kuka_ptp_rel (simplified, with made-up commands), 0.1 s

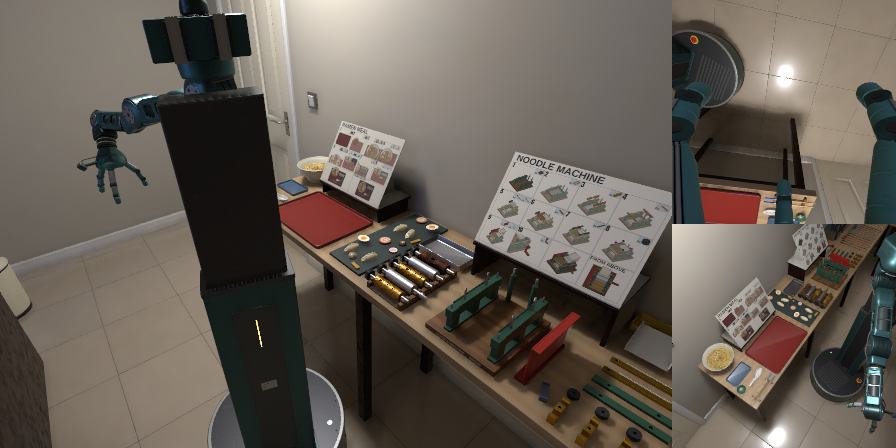R joints -39 71 13 27 -115 44, 466 376 283, 0 0 -100, 100 0 0, 148, tips 0 -84 153, 73 42 153, -73 42 153. Torso joints 833. Base. Camera -973 -8 836, 83 -23 -50, -30 -95 -5

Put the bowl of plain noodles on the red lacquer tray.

PTP_REL {A1 -0.06, A2 0.01, A3 0.00, A4 0.00, A5 0.00, A6 0.06}
SET_base({forward 30.2, left -0.1, turn_left -0.42})
